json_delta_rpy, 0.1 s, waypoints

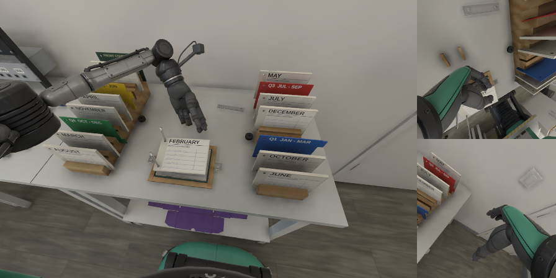R 405 -404 257, 1 1 -100, 100 0 1, 96, tips 15 -12 123, 21 106 124, 4 106 125, -13 107 122, -28 104 102. L 457 87 97, -86 -46 -22, -33 18 93, 17, tips 15 -31 125, 24 -63 126, 6 -63 126, -10 -41 62, -21 -40 56. Base. Head 8 45. Camera 144 11 464, 59 10 -80, 14 -99 -2

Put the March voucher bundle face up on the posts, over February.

{"right": {"position": {"x": -1.1, "y": 0.2, "z": 1.1}, "thumb": {"thumb_x": -0.1, "thumb_y": 0.0, "thumb_z": 0.0}}, "left": {"position": {"x": -4.1, "y": 23.0, "z": 57.0}, "rotation": {"roll": 1.3, "pitch": -13.0, "yaw": 2.1}, "grip": 0.18, "thumb": {"thumb_x": 0.1, "thumb_y": 0.3, "thumb_z": 0.0}, "index": {"index_x": 0.0, "index_y": -0.2, "index_z": 0.0}, "middle": {"middle_x": 0.0, "middle_y": 0.3, "middle_z": -0.1}, "ring": {"ring_x": 0.0, "ring_y": -0.1, "ring_z": 2.8}, "little": {"little_x": -0.2, "little_y": -0.2, "little_z": 2.2}}, "base": {"forward": -0.1, "left": -0.1, "turn_left": 0.0}, "head": {"pan": 0.1, "tilt": 0.0}}
